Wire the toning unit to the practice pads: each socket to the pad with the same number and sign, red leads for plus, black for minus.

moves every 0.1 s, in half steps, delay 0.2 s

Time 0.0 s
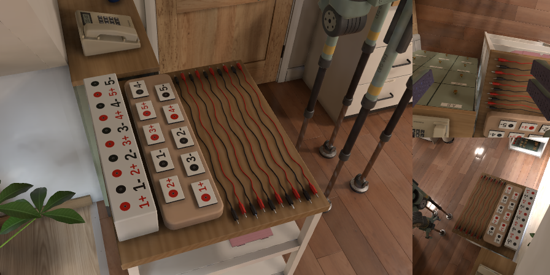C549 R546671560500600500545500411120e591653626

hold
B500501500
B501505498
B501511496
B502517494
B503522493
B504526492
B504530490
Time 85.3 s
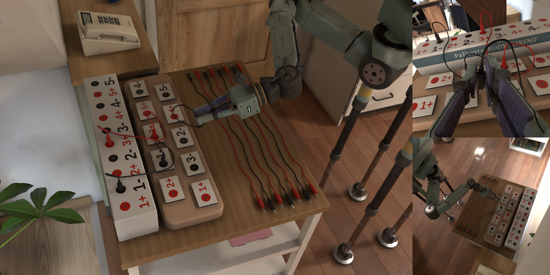C549 R504697439407526474477515596010e571667542

R479550503509494522500
R490540497504498511500
R496524498501500503500
hold
hold
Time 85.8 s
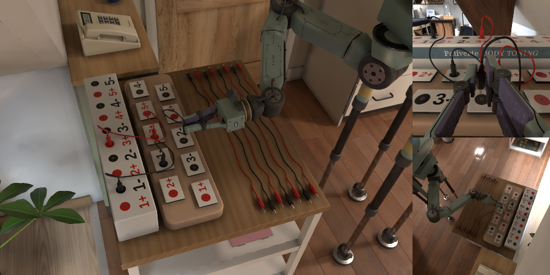C549 R497709441406508468468500595010e572681547

hold
R500500500
R500504500502500501500
R500508500504500502500
R497510501505500503500
R497510501505500504500
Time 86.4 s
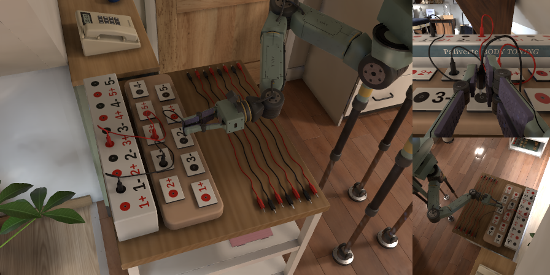C549 R497709441405508468468500595010e571682546

R496508498
R496508498
R496506500
R497506501
R500508500
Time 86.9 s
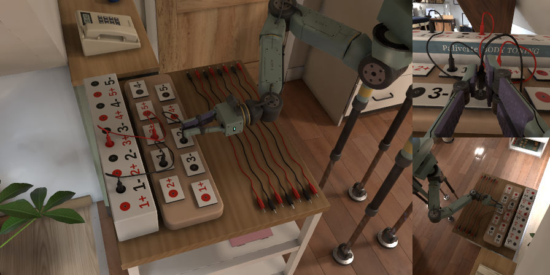C549 R496712441405507469468496595010e571683546

R500510500
R500512500
R500514500501500498500
R500518500502500496500
R499516502
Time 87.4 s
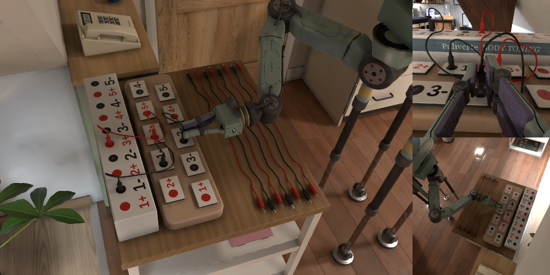C549 R496713441405506468468497595010e570685545

R497520501
R497524501501500494500
R497526501502500492500
R498524499503500493500
R496528498
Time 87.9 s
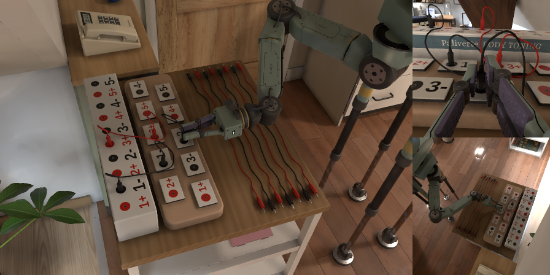C549 R496715441405507468468497595011e570686545

R496532498503500490500
R496538500
R496540500
R496542498
R498542499
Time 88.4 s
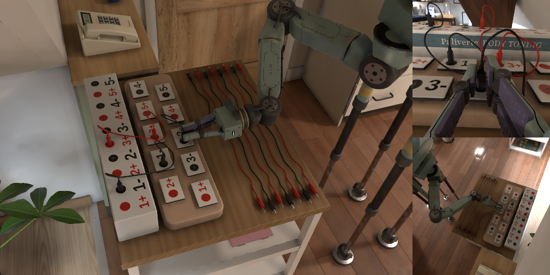C549 R496716441405507468468496595011e570687545

R498544499
R496504498501500498500
hold
hold
hold
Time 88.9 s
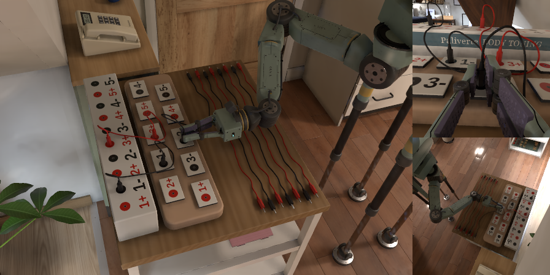C549 R496717441405506469468496595010e570688545

hold
hold
R496502498
R496498498
hold
hold
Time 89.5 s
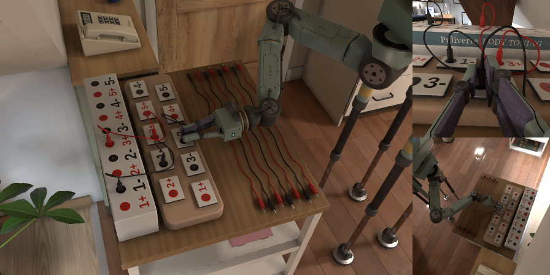C549 R496717441405507469468496595010e570687545

R500500500500500500500
hold
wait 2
R500500500500500500510
R498500499500500500507
hold
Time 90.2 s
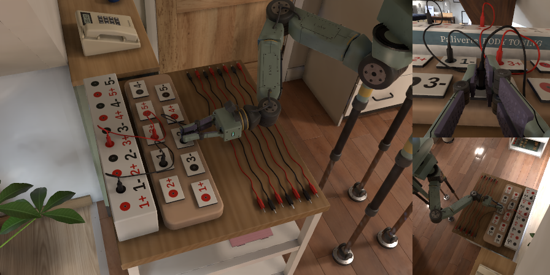C549 R496717441405508469468496595011e570687545

R498500499
R500500500497500501500
R504500502
R511496505500498500500
R528486511501496498500
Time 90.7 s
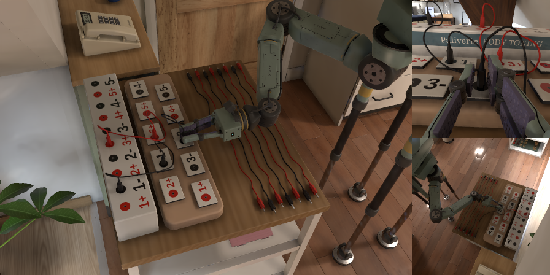C549 R496717440405507469468497595018e570687545

R538476518502488496500
R534466521504470491500
R525462526507454486500
R517458533509446482500
R513460537511446481500
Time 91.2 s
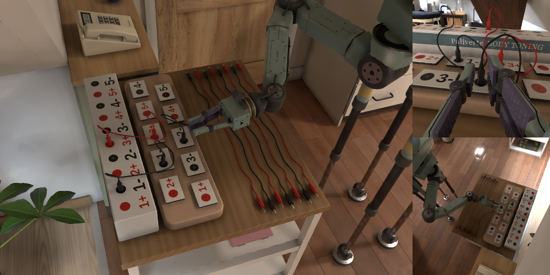C549 R503711444411512455455496589018e578680553

R507462546515446483500
R503462553518446486500
R499464562521448488500
R495468571527450491500
R491470578529452494500e497486492
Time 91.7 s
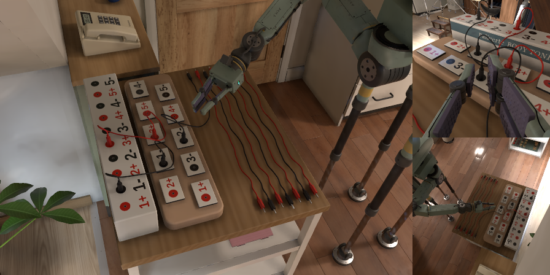C549 R505701456444531423418496558018e601659563

R487472591535456497500e484510497
R482480600543464499500e474516494
R480486606548470501500e469512490
R479494608551474500500e466508483
R481500604554478499500e461502479
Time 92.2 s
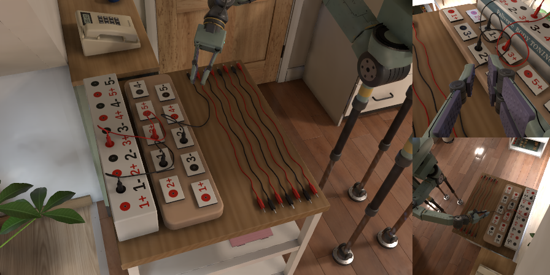C549 R502694479476559422403487520018e601656562

R481506598555482498500e459496474
R482510587555484498500e457494470
R483514581555482496500e454498467
R486518575556482494500e456494463
R486524569554480493500
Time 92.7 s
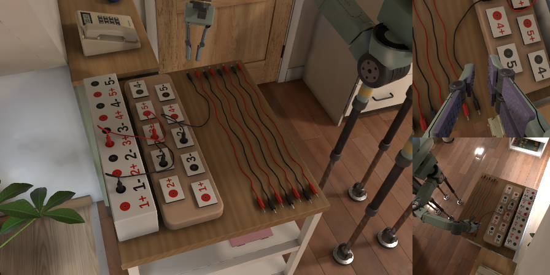C549 R498694504489588455401486495018e592657557

R485528562553480497500
R488532548547480499500
R492532534538482499500
R495526520527488500500
R497516507516492499500e491506496
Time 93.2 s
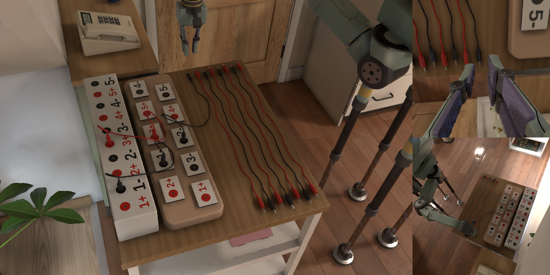C549 R496701520498600496404497474018e583653548

hold
R498504499
hold
hold
R501512494
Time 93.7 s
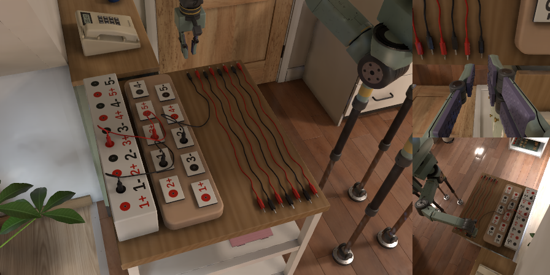C549 R495704522498600506405500469018e581653547

R503528488
R506546483500498500500
R505556480499496502500
R504564482
R503568488498496499500
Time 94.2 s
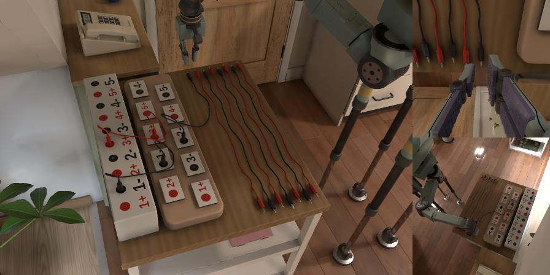C549 R496711519498600506405500468018e581655548

R501562494
R502554496500498500500
R501536498
R502524501
hold
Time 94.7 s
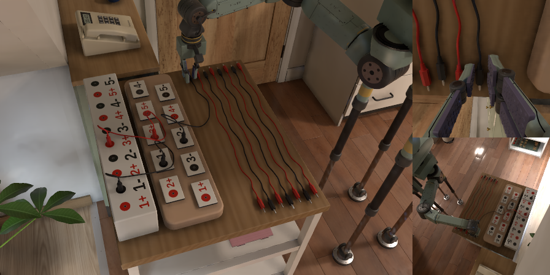C549 R496727517498600505406500466018e580662550

hold
R500506500500500500482
hold
hold
hold
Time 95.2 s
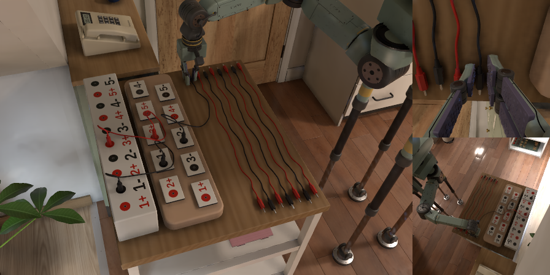C549 R496728517497600505406499466014e580664551

hold
hold
hold
hold
hold
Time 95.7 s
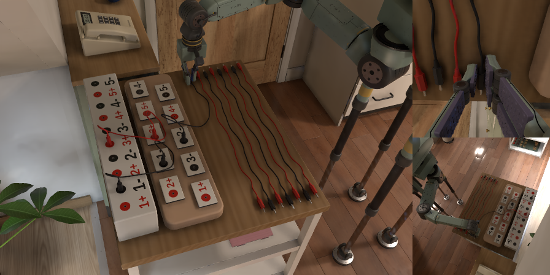C549 R496728517497600505406499466010e580664551

hold
R503498499498500495500
R503484493495498491500
R503460475486498482500
R503436453475500470500
R504430433465504463500
R503434421461508461500
